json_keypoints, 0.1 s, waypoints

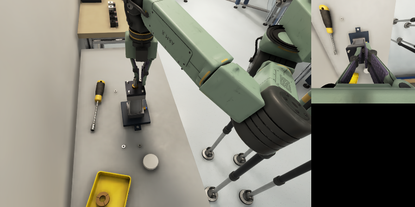R 639 78 167, 0 0 -100, -98 -19 0, 7. Base. Camera 575 513 584, 1 -63 -78, -99 -11 8
{"arm": {"points": [638.8, 78.2, 287.2, 652.0, 80.7, 167.2, 625.8, 75.6, 167.2]}, "base": [0.0, 0.0, 0.000]}

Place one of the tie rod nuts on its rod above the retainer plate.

{"arm": {"points": [637.4, 76.5, 287.2, 654.1, 81.7, 167.2, 620.9, 71.2, 167.1]}, "base": [-0.2, -0.1, 0.000]}
